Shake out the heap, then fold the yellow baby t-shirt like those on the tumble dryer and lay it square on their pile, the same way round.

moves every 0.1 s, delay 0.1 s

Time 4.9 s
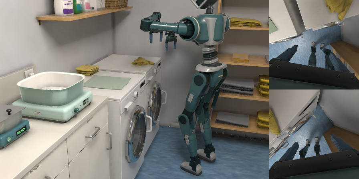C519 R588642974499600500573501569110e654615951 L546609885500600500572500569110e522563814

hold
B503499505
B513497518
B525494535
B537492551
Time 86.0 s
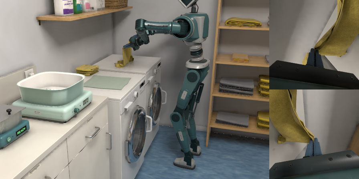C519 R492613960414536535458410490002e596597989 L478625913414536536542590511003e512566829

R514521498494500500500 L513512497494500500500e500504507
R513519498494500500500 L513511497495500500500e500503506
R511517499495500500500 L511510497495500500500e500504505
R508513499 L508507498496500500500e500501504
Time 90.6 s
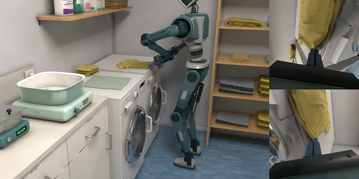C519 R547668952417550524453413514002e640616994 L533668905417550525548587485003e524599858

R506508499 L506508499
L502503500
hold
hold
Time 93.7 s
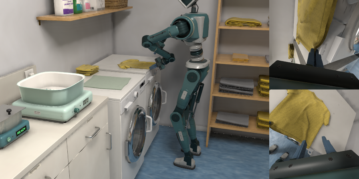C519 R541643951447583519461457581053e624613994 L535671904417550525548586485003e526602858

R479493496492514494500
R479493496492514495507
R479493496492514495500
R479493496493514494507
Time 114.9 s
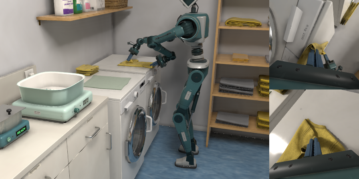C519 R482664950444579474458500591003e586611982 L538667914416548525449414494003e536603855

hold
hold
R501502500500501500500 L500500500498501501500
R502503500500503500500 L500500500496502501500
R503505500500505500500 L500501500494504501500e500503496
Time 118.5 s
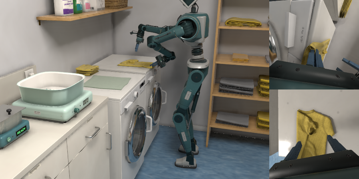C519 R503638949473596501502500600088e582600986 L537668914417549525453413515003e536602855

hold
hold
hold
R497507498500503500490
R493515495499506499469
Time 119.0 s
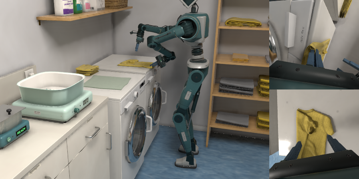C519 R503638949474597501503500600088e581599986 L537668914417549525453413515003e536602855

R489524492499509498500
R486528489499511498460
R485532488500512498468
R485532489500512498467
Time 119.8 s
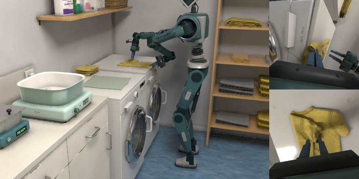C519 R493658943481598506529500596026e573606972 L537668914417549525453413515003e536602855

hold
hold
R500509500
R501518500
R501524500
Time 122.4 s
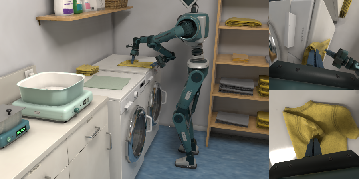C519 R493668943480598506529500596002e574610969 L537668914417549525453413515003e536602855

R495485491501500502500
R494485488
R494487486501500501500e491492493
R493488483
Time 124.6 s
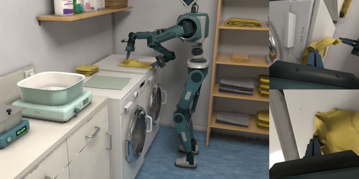C519 R482653917475596511529497596002e561602951 L537668914417549525453413515003e536602855

R491511482507500503500
R492511484507499503500
R493509486506499503500
R495507490504500502500
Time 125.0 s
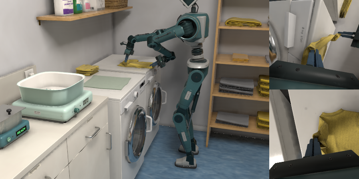C519 R479657911472594520528488595002e559601940 L537668914417549525453413514003e536602855

R497503495
hold
hold
hold
hold
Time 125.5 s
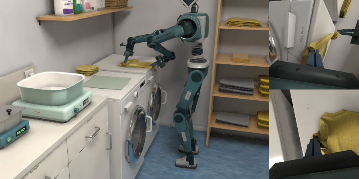C519 R478659909471593523529486595002e558601935 L537668914417549525453413514003e536602855

hold
R500502498
R501504496
R503506493
R504508492
R505509491500499501500
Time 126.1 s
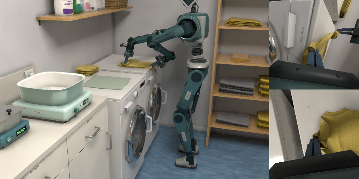C519 R478660907471593523529486595002e558601934 L537668914417549525453413514003e536602855

R505509491
R504507493
R502506494
R501504497
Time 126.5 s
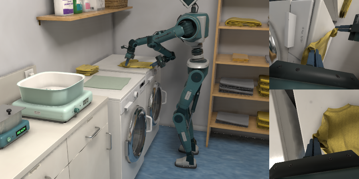C519 R480664904470593522528486595002e559604933 L537668914417549525453413515003e536602855

hold
hold
hold
R500497504
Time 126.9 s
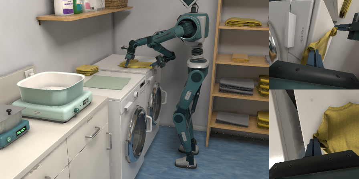C519 R481665903470593522528486595002e559604932 L537668914417549525453413515003e536602855

R501494509
R502490515e498497519
R503489518500501499500
R503489520499501499500
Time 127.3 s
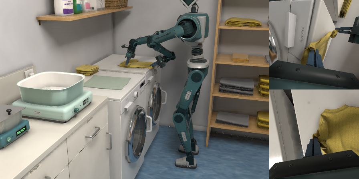C519 R481662907470593522528486595002e559604937 L537668914417549525453413515003e536602855

R503491521498500499500
R504495522496500498500
R505498521494500497500
R505500522492501497500
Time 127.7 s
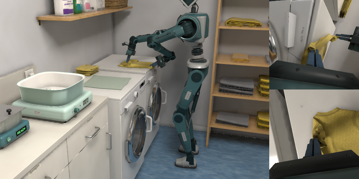C519 R483659916472594518528490595002e561603946 L537668914417549525453413515003e536602855

R506501521492501497500
R506502521494500497500
R506504520495500498500
R506508519
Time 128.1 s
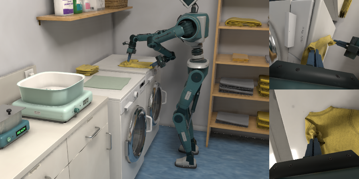C519 R485659925476597509529498596002e564605955 L537668914417550525453413515003e536602855

R506511519
R506513519
R506513519
R505511515
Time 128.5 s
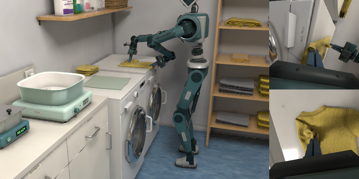C519 R488664933477597507529500596002e568608961 L537668914417550525453413515003e536602855

R503508511
R501503505
R501501502
hold
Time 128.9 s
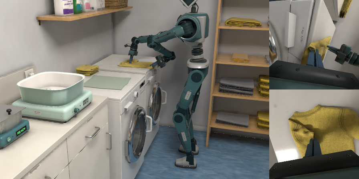C519 R489666936477597507529500596002e570609964 L537668914417549525453413515003e536602855

hold
R500501502500500499510
R501501504500500499522 L500499500500500500510
R501500506 L500499500500500500506
R502500507500500500525 L500499500500500500504
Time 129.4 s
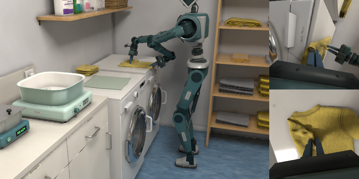C519 R489667937477597507529500596021e571609965 L537668914417549525453413515011e536602855

R503501508e503498508 L500499500
R503501508500500500516
R502501507 L500499500
R501501505
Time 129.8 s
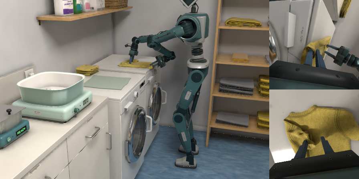C519 R490667940477597507529500596049e572609967 L537668914417550525453413515011e536602855

hold
R500500501 L500500500500500500503
hold
hold
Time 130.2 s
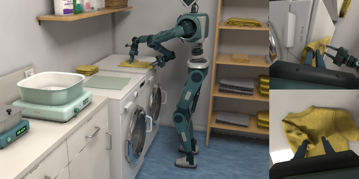C519 R490667942477597507529500596049e572609968 L537667914417550525453413515013e536602855

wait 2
R500496500 L503500500
R501492500 L506499499
R502488500500500501500 L509499498
R502485500 L511499497
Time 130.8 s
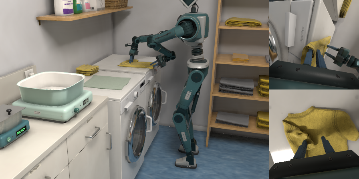C519 R491665942477597507529500596049e572608969 L539667914417550525453413515014e536602855

R502483501 L512499497
R502483501 L512499498
R502487501 L510499498
R501490500 L507499498
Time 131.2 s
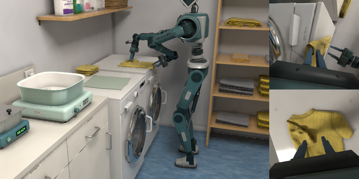C519 R492659942477597507529500596049e573606971 L543667913417549525453413515014e538603857

L504499499
R500498500
hold
hold
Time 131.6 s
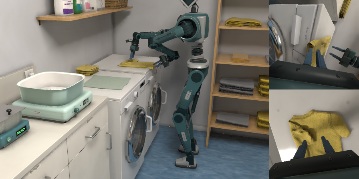C519 R492656942477597507529500596049e573606971 L545666913417550525453413515014e538604857

R501499500500500500506
R506494501500499499500 L500497499502499499500
R512488503499498498518 L500492498504497498500
R520480504499498497500 L501487497507495496500
R526474505499497495516 L501484496508494495500
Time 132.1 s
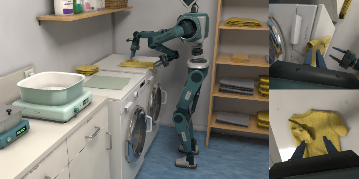C519 R494654942478597506528500596064e574605974 L545665912417550525451413511014e538604856

R529471506499497494500 L501482496509494494500
R529471506499497494516e509488518 L501482496509494494503
R529472505499497494500 L502481496509493494500
R528473505499497494510 L502482496509493495500
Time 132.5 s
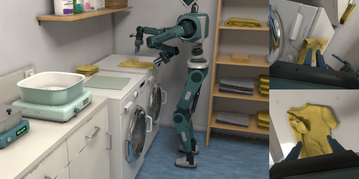C519 R505642944484599504524500597089e578602981 L546658911420554524443418496014e535602852

R524476505499497495500 L501485497507495496500
R517483504499498496500e505489510 L500490497505496497500
R509492501e503491507 L500495499
R503497500
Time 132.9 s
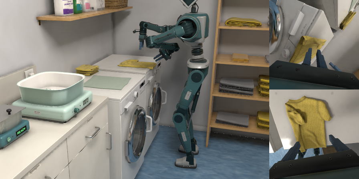C519 R515633946490600502520500598099e581598986 L546652909421557524439423483017e533602849

L500500500
R500500500
B500500499
B500500491
B500500475
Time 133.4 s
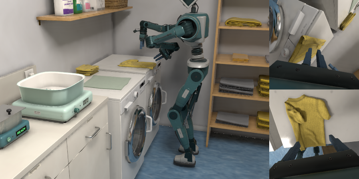C519 R516632946491600502520500598099e581596987 L547651909421557524439423483017e533602849

B500500457
B500500443
B500500435
B500500431
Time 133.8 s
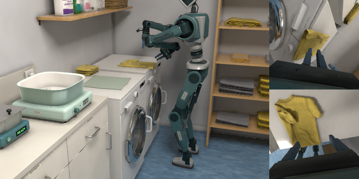C519 R524632958492600502531500595099e594596991 L551651917424557532437423489017e531602859

B500500434
B500500443
B500500456
B500500474
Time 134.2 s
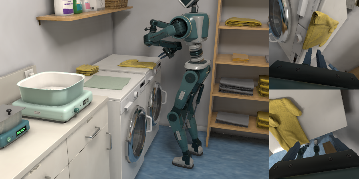C519 R542632975492600504548500588099e616596995 L560651931432557545436423501017e530602877

hold
hold
hold
hold
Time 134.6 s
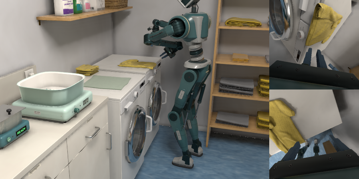C519 R547632979492600504552500586099e622596996 L563651934434557548436423504017e530602882

hold
R501501500501497501500 L497498500501499499500
R503501500502493502496 L493496499501498497503
R505502499504489503500 L489493499502497495500
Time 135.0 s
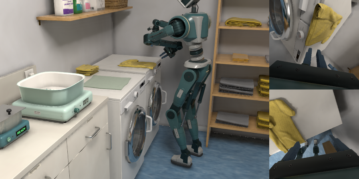C519 R547632979491599505549500587099e622596996 L562651934434558548436424503017e530602881

R505503499505486504494 L486492499503496494500
R506504499505484505500 L485491498503495494500
R506503500505484505497 L485491498503495494500
R506502500505484505500 L485490499503496494500
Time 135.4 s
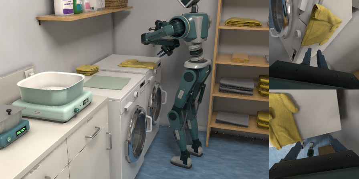C519 R549633979484598509531496595088e627597997 L557647933436561547429429496020e525600876

R505503499505484504497 L485491499503496494504
R505503498505484504500 L485491498503495494500
R505503498505484505497 L485491498504495494500
R506503499505484505500 L485490499504496493500
